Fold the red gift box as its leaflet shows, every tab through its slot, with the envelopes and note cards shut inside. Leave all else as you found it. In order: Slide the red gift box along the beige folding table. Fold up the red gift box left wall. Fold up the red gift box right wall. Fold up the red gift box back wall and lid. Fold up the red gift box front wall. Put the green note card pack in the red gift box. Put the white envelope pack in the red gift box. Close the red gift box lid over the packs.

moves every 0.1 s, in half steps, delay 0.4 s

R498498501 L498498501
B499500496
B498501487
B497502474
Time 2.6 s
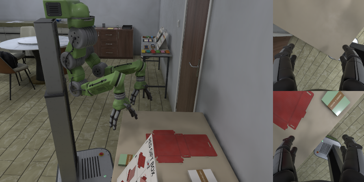C525 R483660488512599498421508439126t518426647i518574647m482574647r482426647e414625526 L510672573506599486412499453126t518574647i518426647m482426647r482574647e433624604

B495503461
B493504450
B491505440
B490505432
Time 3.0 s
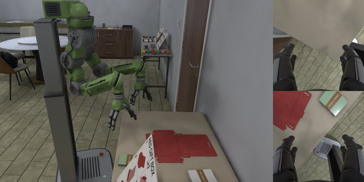C525 R481660486511599497419508441126t518426647i518574647m482574647r482426647e413625526 L510672571505599486411498455126t518574647i518426647m482426647r482574647e434624603

B490505428
B490506425
B489506424
B489506425
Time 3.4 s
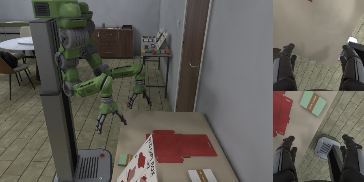C525 R464660474511599496411508455126t518426647i518574647m482574647r482426647e405625525 L507672553503599485405498470126t518574647i518426647m482426647r482574647e436624598

B490506430
B491505437
B493504446
B494503456
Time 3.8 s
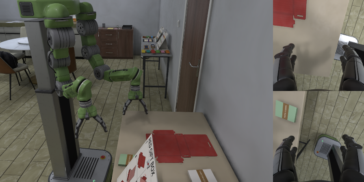C525 R438660463509599493403508476126t518426647i518574647m482574647r482426647e392625526 L498672530500599485400498492126t518574647i518426647m482426647r482574647e439624590

B495502468
B497501480
hold
hold
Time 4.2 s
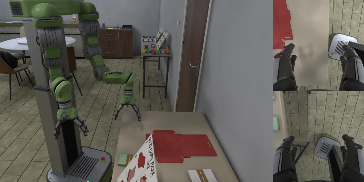C525 R416660458508599492400508494126t518426647i518574647m482574647r482426647e382625528 L486671514497599485401499510126t518574647i518426647m482426647r482574647e440624583

hold
hold
hold
hold
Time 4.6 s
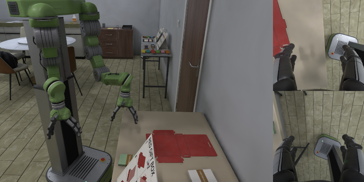C525 R410660458508599491400508499126t518426647i518574647m482574647r482426647e378625530 L483671510496599485401499515126t518574647i518426647m482426647r482574647e440624580

E504500
E522500
E552501
E586502
E614502
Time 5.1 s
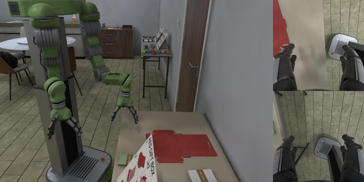C525 R410660458508599491400508499126t518426647i518574647m482574647r482426647e378625530 L483671510496599485401498515126t518574647i518426647m482426647r482574647e440624580

E630502
E631502
E615502
E586502
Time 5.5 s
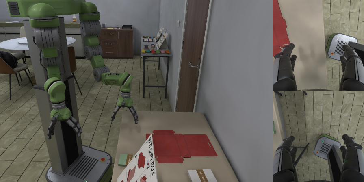C525 R410660458508599491400508499126t518426647i518574647m482574647r482426647e378625530 L483672510496599485401498515126t518574647i518426647m482426647r482574647e440624580

hold
hold
hold
hold
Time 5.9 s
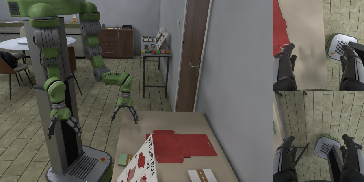C525 R410660458508599491400508499126t518426647i518574647m482574647r482426647e378625530 L483671510496599485401498515126t518574647i518426647m482426647r482574647e440624580

hold
hold
hold
R488490474487506507500 L519490530496488507500t500496500i500504500m500504500r500496500
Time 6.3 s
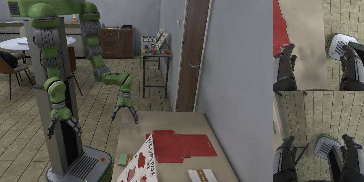C525 R410660458508599491400508499126t518426647i518574647m482574647r482426647e378625530 L483672510496599485401498515126t518574647i518426647m482426647r482574647e440624580

R475480446475512516500 L542480558489474515500t500490500i500510500m500510500r500490500
R471476437470516519500 L551478570488470519500t500488500i500512500m500512500r500488500
R471476437470516519500 L550478571488470519500t500490500i500511500m500511500r500489500
R472474435470516519500 L550478570490470519500t500493500i500511500m500511500r500489500
R473472437468514520500 L549478569490470519500t500495500i500511500m500511500r500489500
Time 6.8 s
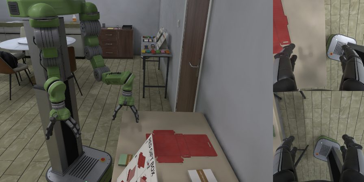C525 R408659453504599485400504502126t518426647i518574647m482574647r482426647e378626529 L486670514494598482401495509126t518571647i518429647m482429647r482571647e440624581

R477466438465514518500 L549478567490470519500t500495500i500511500m500511500r500489500
R481458439465512517500 L549478569490470519500t500494500i500511500m500511500r500489500
R484452440464512515500 L549478569490470519500t500493500i500511500m500511500r500489500
R486450442464510513500 L549478569488470517500t500492500i500512500m500512500r500488500
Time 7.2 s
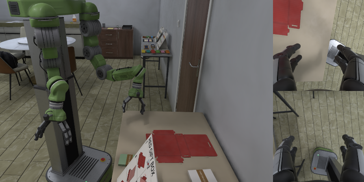C525 R402654438487593465401492514126t518426647i518574647m482574647r482426647e380627524 L497665528485595471403481487098t518558647i518444647m482444647r482556647e444623588

R491446445462508513500 L549480569488472517500t500491500i500512500m500512500r500488500e528490524
R495442446462508513500 L549480569490472519500t500491500i500512500m500512500r500488500e533488525
R500438449462506511500 L549478569490470519500t500491500i500512500m500512500r500488500e535482527
R505434452461504509500 L549476567490470519500t500490500i500506500m500506500r500494500e534478529
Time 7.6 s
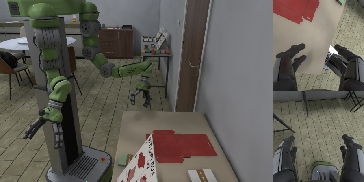C525 R398644424473579445405485526126t518426647i518574647m482574647r482426647e381628520 L508660543480589459412465468076t518550647i518458647m482458647r482542647e449620594

R510432456461502507500 L547478567490470519500t500488500i500506500m500506500r500494500e534480531
R515430459461500507500 L547478567490470517500t500488500e538478532
R517428461461498507500e504500493 L547478569490470517500t500496499i500508498m500508498r500492498e539478534
R522428464463496507500e509496486 L547478569490470517500t500490496i500517494m500517494r500483494e539474536
